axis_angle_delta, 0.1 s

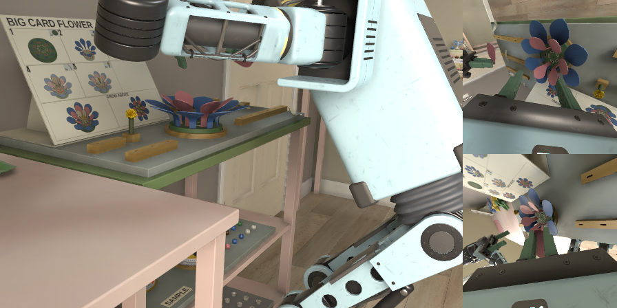R 444 -138 1014, 15 72 -68, -5 -68 -73, 15. L 404 126 1021, 17 -63 -76, 28 77 -57, 66. Base. Camera -214 1119 1085, 44 -86 -25, -88 -47 5

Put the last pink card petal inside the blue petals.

right position: 0.2 0.9 -0.1; rotation: 0.93 0.17 -0.31 9.4; gripper: 1.2
left position: -0.3 -1.4 0.1; rotation: -0.84 0.29 0.46 9.3
base: 0.0 0.0 0.0
